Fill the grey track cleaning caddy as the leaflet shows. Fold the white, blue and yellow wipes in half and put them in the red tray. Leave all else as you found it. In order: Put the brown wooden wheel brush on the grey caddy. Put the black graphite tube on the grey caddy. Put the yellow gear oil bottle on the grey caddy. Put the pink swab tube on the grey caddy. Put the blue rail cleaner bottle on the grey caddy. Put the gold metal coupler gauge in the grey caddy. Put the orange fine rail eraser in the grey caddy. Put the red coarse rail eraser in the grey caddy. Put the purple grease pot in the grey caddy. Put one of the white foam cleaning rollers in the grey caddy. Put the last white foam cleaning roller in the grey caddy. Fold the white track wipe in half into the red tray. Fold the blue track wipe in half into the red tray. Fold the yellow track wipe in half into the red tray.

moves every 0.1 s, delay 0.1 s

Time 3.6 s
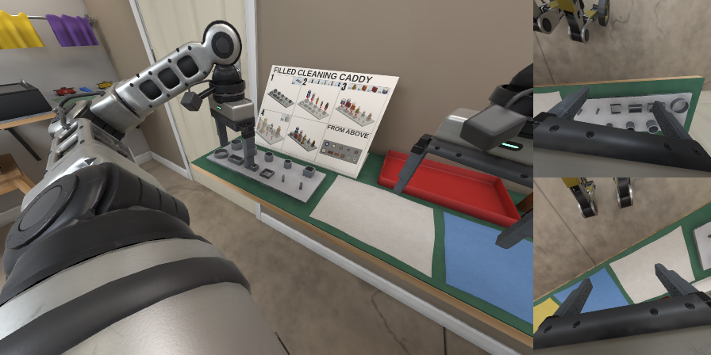C538 R564551291500600500439500579110e593510226 L482559344500600500439500579110e419535328 E552538

hold
E492500
E470500
E438500
E405499
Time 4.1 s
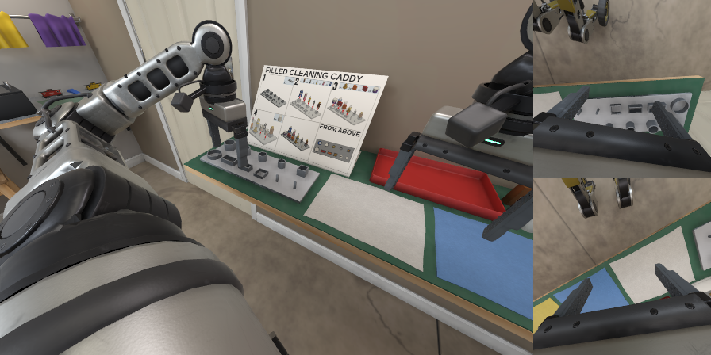C538 R560551295500600500434500575110e593510232 L475559343500600500434500575110e413535322 E548538

E377499
E359499
E352499
E358499
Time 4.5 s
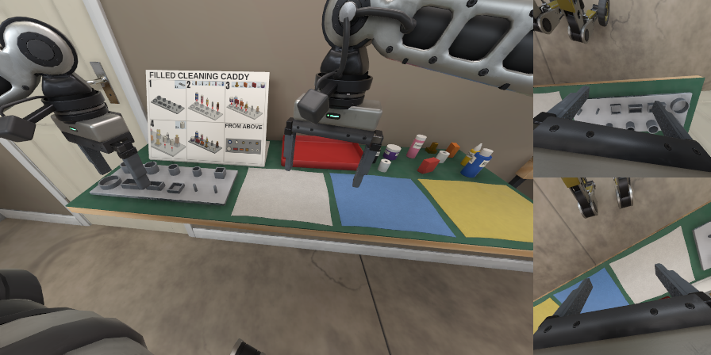C538 R518551315500600500405500532110e578510277 L420559315500600500405500532110e377535266 E519538

E376499
E404500
E439500
hold
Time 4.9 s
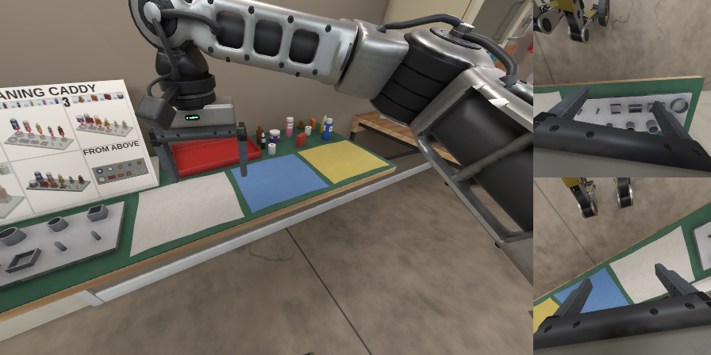C538 R472551312500600500402500481110e543510309 L387559263500600500402500481110e373535200 E489538

hold
hold
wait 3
E501501
E514512
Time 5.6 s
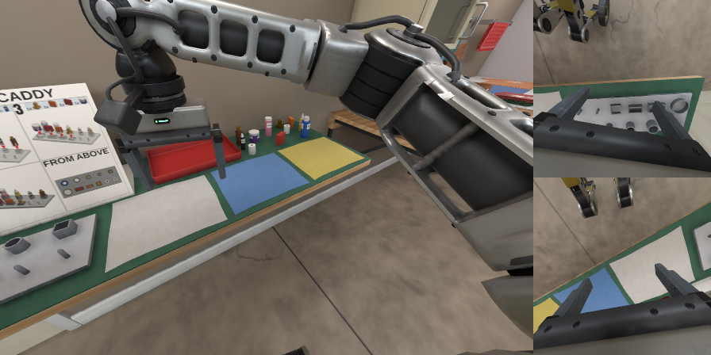C538 R466551310500600500403500474110e537510311 L385559255500600500403500474110e375535191 E485538

E542536
E575565
E600588
E609596
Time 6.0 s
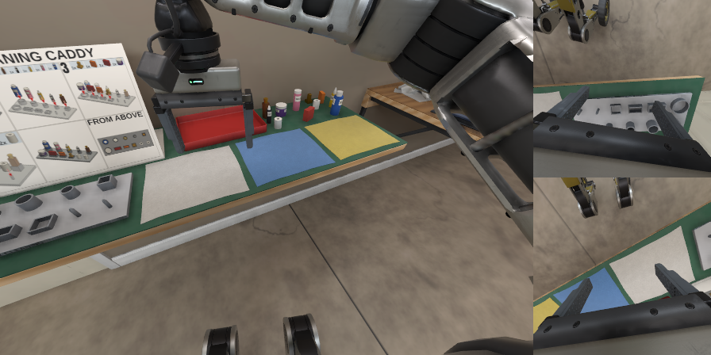C547 R483547317500600500400500493110e552506305 L392555279500600500400500493110e371532217 E496548

E598586
E568560
hold
hold
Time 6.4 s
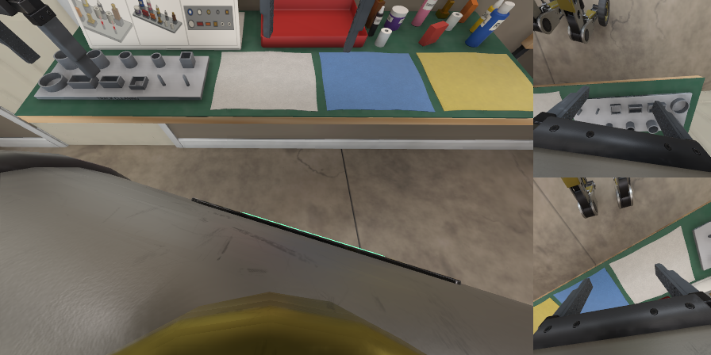C567 R518541323500600500405500531110e578500285 L420548321500600500405500531110e377525273 E518567

hold
hold
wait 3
R498500499500501501500
R491500498499505505500
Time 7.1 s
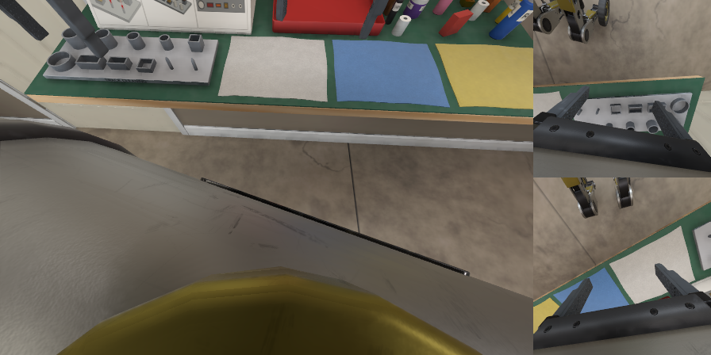C569 R520540323500600500406500534110e579499283 L422548324500600500406500534110e378524277 E520569

R480498495497512511500e502500499
R469495492494518518500e503498498
R461490490491524523500e505499498
R456484489486529525500e505500498
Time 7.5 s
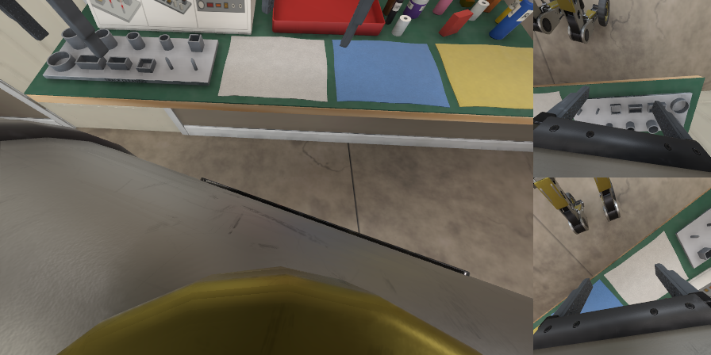C569 R512539320484599497414488549110e580499283 L422548324500600500406500534110e378524277 E520569

R455478489482531526500e505500498
R459474490480530525500e506501498
R466473493479526522500e505501498
R474476496481521517500e504501498
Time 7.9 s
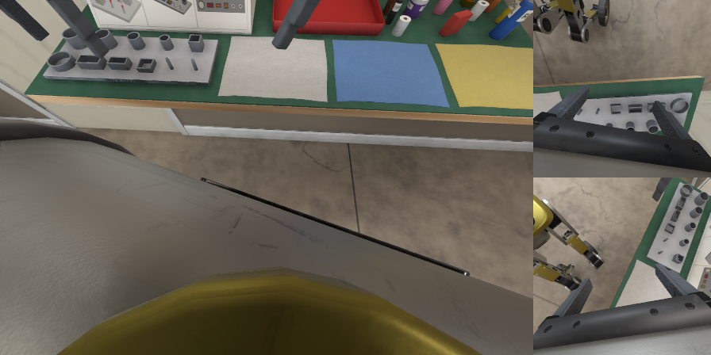C569 R494531316447584490450479584110e582499282 L422548324500600500406500534110e378524277 E520569

R483482498487514512500e503501499
R492491499493507506500
hold
R500500500
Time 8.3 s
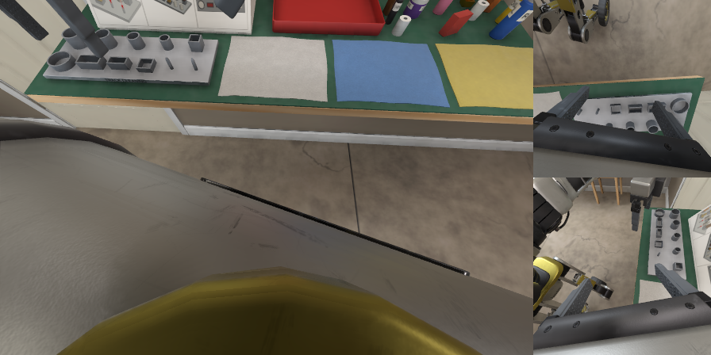C569 R486523315430570488474491596110e583499282 L422548324500600500406500534110e378524277 E520569

hold
hold
E494497
E475489
E446478
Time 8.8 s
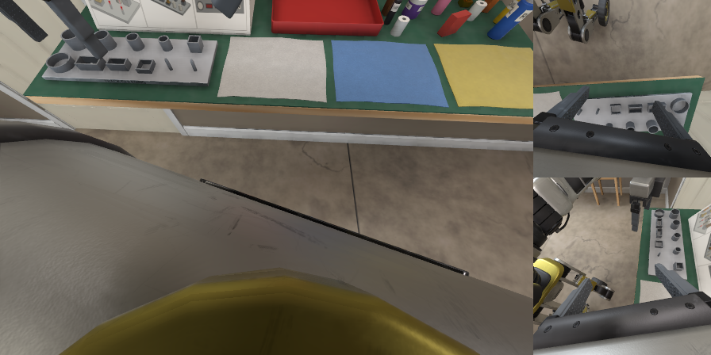C568 R485523314430570487473491596110e582499283 L421548323500600500406500533110e377524275 E519568

E413464
E383452
E360443
E346437
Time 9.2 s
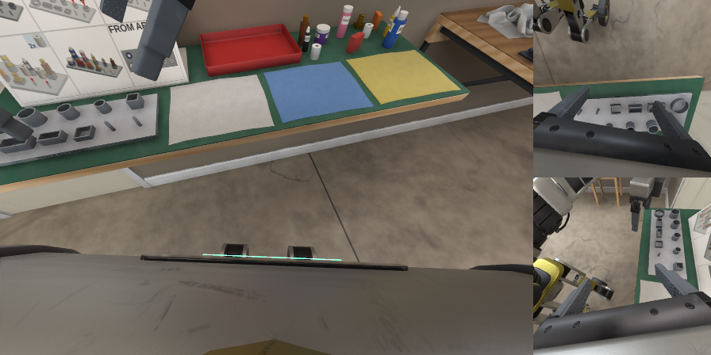C559 R457526300440570462440491579110e559502306 L394551285500600500400500496110e371527224 E498560

E341435
E346437
E361443
E385452
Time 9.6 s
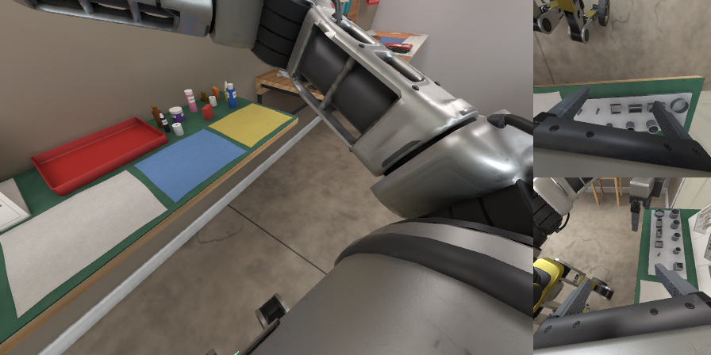C544 R423532254476570433403491525110e499508322 L383556203500600500424500435110e403533141 E459544

E416465
E450479
hold
hold
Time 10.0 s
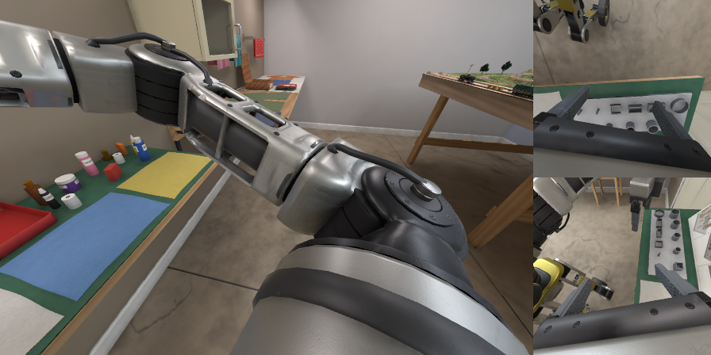C535 R418535224501570429401491490110e466512314 L399560163500600500451500413110e439537111 E439535

hold
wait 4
R501499500499500500500
R501498499498501499500
R502495498496503497500
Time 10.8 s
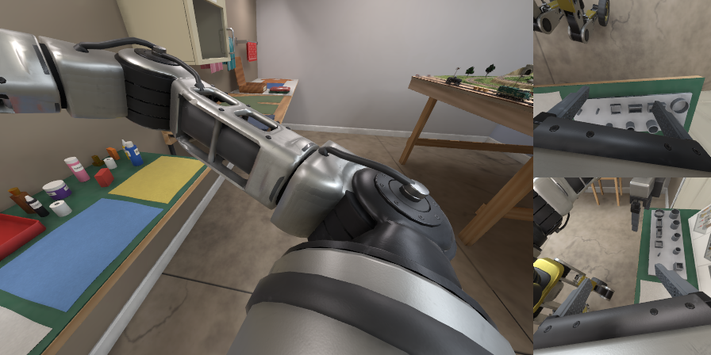C535 R419535223502570429401491488110e465512314 L400560161500600500453500412110e441537110 E438535

R503493497494504494500
R503490497492505493500
R503487496489507491500
R504484496487508488500e505506510
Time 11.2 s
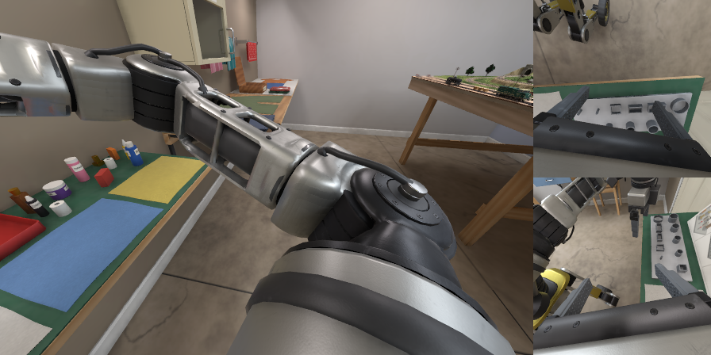C535 R420532222503564423400497494110e466513316 L400560161500600500453500412110e441537110 E438535

R505480497486509486500
R504477498484510484500
R504474500482510481500
R503471503480511478500
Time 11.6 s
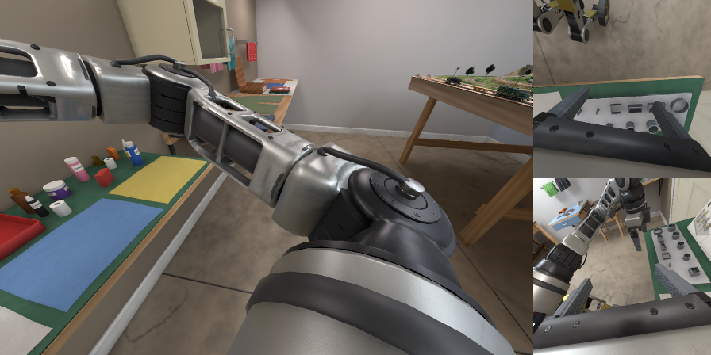C535 R421524220503545411402517506110e468517320 L400560161500600500453500412110e440537110 E438535

R501468506479511475500e510511515
R499466511478511472500
R497465516476511469500
R495465521475511466500
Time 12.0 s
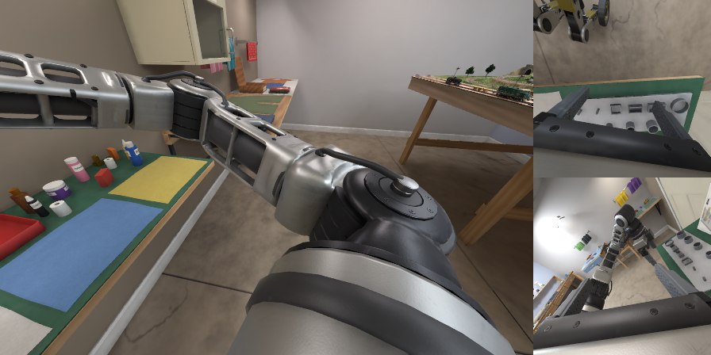C535 R422510223498516401417554510110e472522326 L400560161500600500453500412110e441537110 E438535

R491466526474510464500
R489468531472509461500
R486473537470508458500
R485479543469506456500
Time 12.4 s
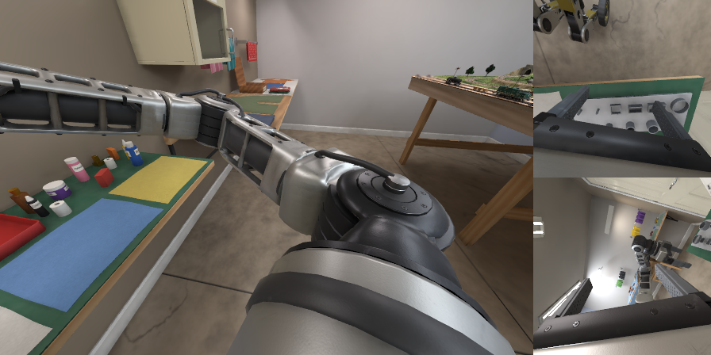C535 R419496234482482403458590491110e478529334 L400560161500600500453500412110e441537110 E438535

R483487547468505454500
R482496549467504453500
R483505550465502451500
R485514549463501450500
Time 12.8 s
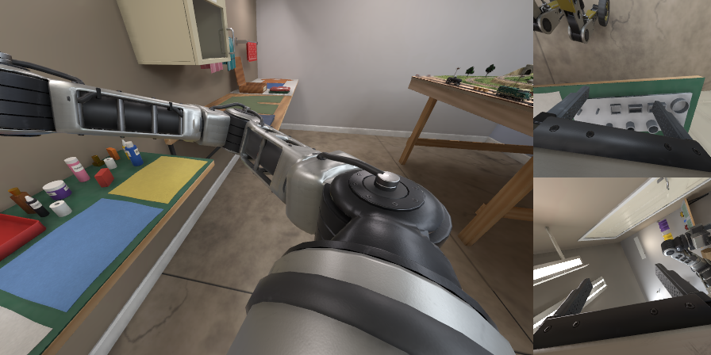C535 R411490253453461421518584448110e489537341 L400560161500600500453500412110e441537110 E438535

R489521544462499450500
R494523536461497451500
R498520526460495453500
R503514515460493457500e512503503
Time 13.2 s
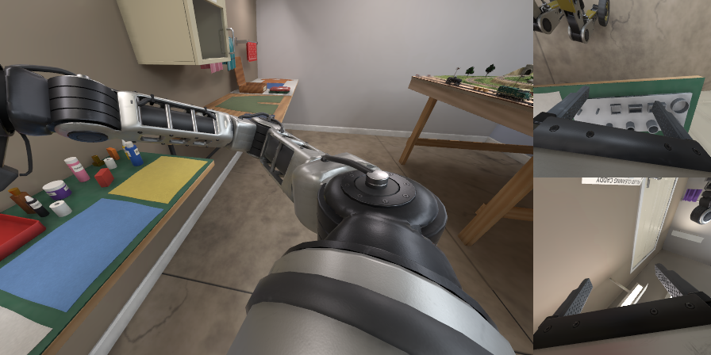C535 R407499274423470443559502420110e502543346 L400560161500600500453500412110e441537110 E438535

R506507505460491460500
R509500498460489463500
R512496491461488464500e498497500
R515494487462488464500e497494500
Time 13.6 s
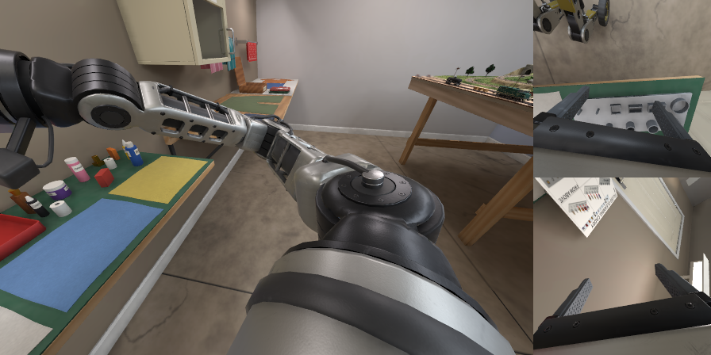C535 R410501275418484445547427450110e504543347 L400560161500600500453500412110e441537110 E438535

R519493484463487463500
R523494482464487462500
R527495480466487460500
R530498480468487459500e495497498
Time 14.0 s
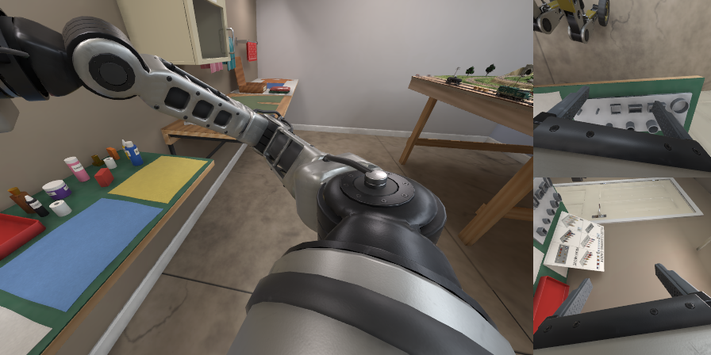C535 R417499269423495437507400499110e503541347 L400560161500600500453500412110e440537110 E438535

R533504485472489456500e500497500
R529521506483498455500
R514540540503510466500e538488511
R501551569520517482500e550489510
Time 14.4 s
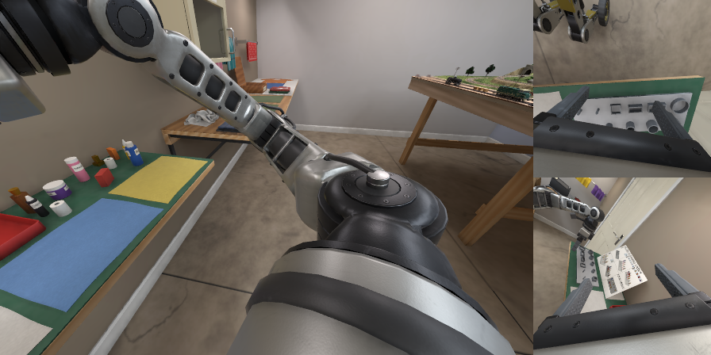C535 R430502265434515427446422533110e505539347 L400560161500600500453500412110e441537110 E438535

R499552584527517490500e553490507
R508549589528516491500e554492501
R520547589527514489500e553494497
R532544587525513486500e552494493
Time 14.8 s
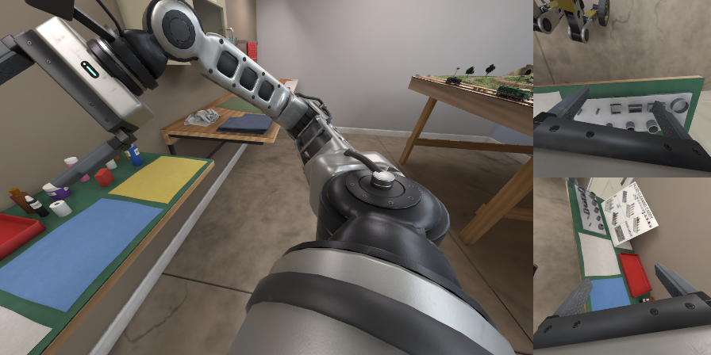C535 R432524298426550455437426522110e527535350 L400560161500600500453500412110e441537110 E438535

R543541582522512484500e550494489
R553538576519510483500e549496486
R561536569515508482500e547498483
R568534561512507481500e545499481
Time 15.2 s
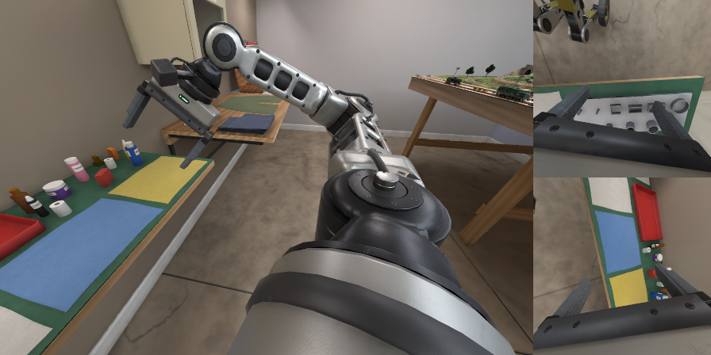C535 R450541333435575488424436512110e550533346 L400560161500600500453500412110e441537110 E438535

R572531552510504481500e542500478
R574527544508500483500e538499476
R570522535507495484500e532499477
R562516527506491486500e526497479
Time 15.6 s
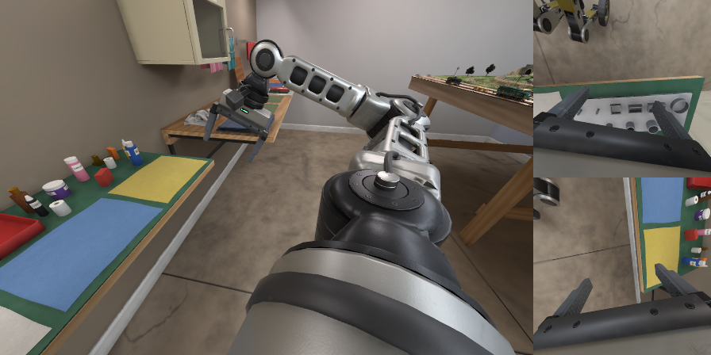C535 R480555356457590503410457509110e568532336 L400560161500600500453500412110e440537110 E438535

R554511521505489488500e521494481
R549506516504489490500e518491482
R546503513503489491500e514489484
R543500510502488491500e513491485
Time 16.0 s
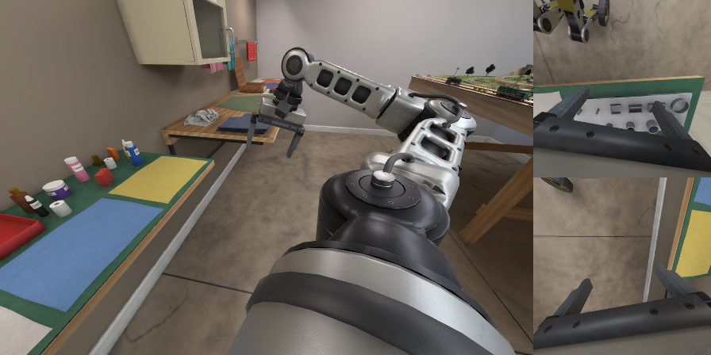C535 R505560365473596504404473492110e578530327 L400560161500600500453500412110e441537110 E438535

R540499508502488492500e511491486
R538497506502489493500e510487485
R536496504501490493500e509489486
R534495502500490493500e507490488
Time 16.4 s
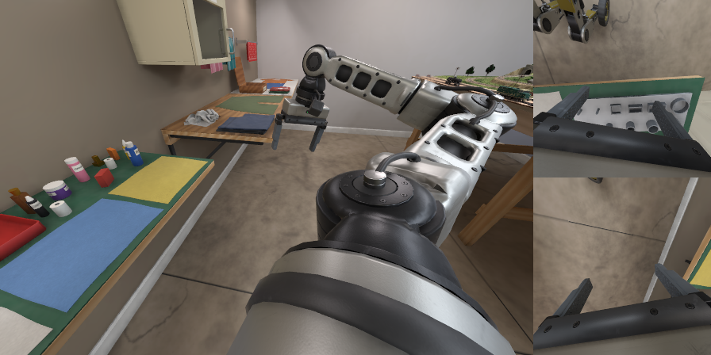C535 R523560369483599503404484475110e583525320 L400560161500600500453500412110e441537110 E438535

R531494502500491494500e506490489
R528493501500492495500e505489489
R525493500500492495500e504489490
R523493499500493495500e504491490
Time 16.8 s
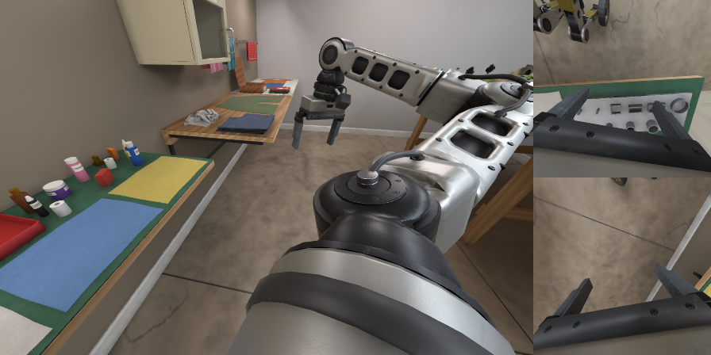C535 R536557369491600502408493462110e586521315 L400560161500600500453500412110e440537110 E438535

R520494499500494496500e503492492
R517494499500495497500e502492493
R514494498499495498500e501493495
R511495498499496498500e501494495
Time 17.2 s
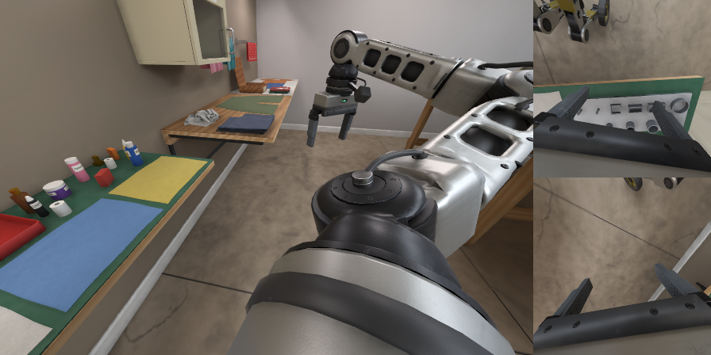C535 R545554369497600501412498453110e588517312 L400560161500600500453500412110e440537110 E438535

R509497499500497498500
R507498500
R504498500500499499500
hold
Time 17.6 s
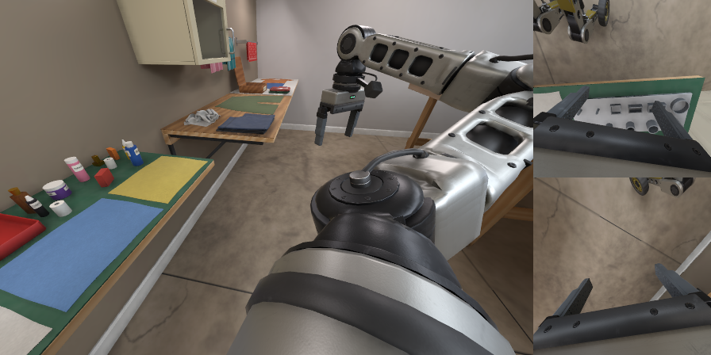C535 R549552368499600500414500449110e588515310 L400560161500600500453500412110e441537110 E438535

R500500500
hold
hold
hold
B505500506
